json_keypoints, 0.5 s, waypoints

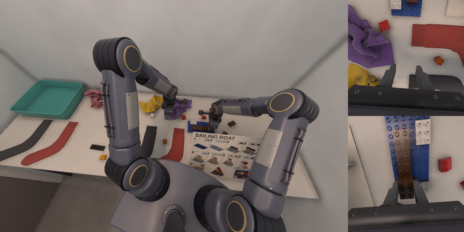R 501 -64 59, 1 0 -100, 97 24 1, 31. L 443 200 142, 0 0 -100, -98 -21 0, 44. Base. Head 20 57. Camera 40 25 808, 51 19 -84, 35 -94 0
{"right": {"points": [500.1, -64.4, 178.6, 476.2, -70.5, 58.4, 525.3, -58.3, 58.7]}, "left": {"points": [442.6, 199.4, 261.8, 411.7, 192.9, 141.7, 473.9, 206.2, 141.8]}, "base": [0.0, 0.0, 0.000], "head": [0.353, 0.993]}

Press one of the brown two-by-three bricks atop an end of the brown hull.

{"right": {"points": [500.9, -64.2, 173.1, 491.9, -66.6, 53.0, 511.3, -61.8, 53.1]}, "left": {"points": [442.1, 198.5, 261.5, 411.3, 192.2, 141.4, 473.3, 206.1, 141.6]}, "base": [0.2, -0.6, 0.000], "head": [0.351, 0.992]}
